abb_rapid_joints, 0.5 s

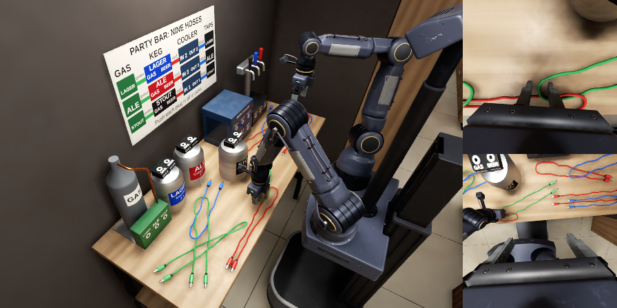R joints -22 4 9 92 -18 95 32, 348 -145 1171, 0 0 -100, 0 -100 0, 110. L joints -25 47 -13 118 -27 23 35, 379 105 792, 0 0 -100, -10 -99 0, 31. Torso joints 498. Base. Camera 106 814 1759, 36 -64 -68, -86 -50 1
T_ROB_R: MoveAbsJ [-22.3,4.1,9.2,91.8,-17.7,94.8,31.7], vmax, fine, tool0;
T_ROB_R: g_MoveTo 110.0;
T_ROB_L: MoveAbsJ [-24.6,46.5,-12.6,118.5,-27.1,23.2,35.2], vmax, fine, tool0;
T_ROB_L: g_MoveTo 30.7;
Set_torso [497.9];
Set_base [0.0,0.0,0.0];

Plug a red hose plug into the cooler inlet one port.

T_ROB_L: MoveAbsJ [-24.5,46.5,-12.5,118.3,-27.0,23.4,35.2], vmax, fine, tool0;
T_ROB_L: g_MoveTo 0.0;
